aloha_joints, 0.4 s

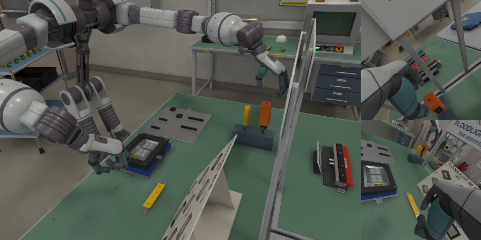R joints 81 77 -75 84 115 -52 -52, 674 -554 967, 1 1 -100, 69 72 1, 5, tips 24 40 134, 26 76 135, 9 54 92. L joints 101 11 -81 43 60 -61 36, 1024 52 1078, -1 0 -100, -100 0 1, 50, tips 22 -23 153, 34 -94 155, 9 -93 154. Torso joints 523. Base. Camera 1210 -995 1550, -44 73 -51, 87 50 -3
[1.767, 0.195, -1.410, 0.748, 1.039, -1.066, 0.635, 0.42, 0.022, -0.023, 0.153, 0.034, -0.094, 0.155, 0.009, -0.093, 0.154, 1.406, 1.337, -1.317, 1.460, 2.002, -0.903, -0.914, 0.04, 0.024, 0.040, 0.134, 0.026, 0.076, 0.135, 0.009, 0.054, 0.092, 0.523, 0.000, 0.000, 0.000]

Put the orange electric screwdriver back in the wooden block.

done
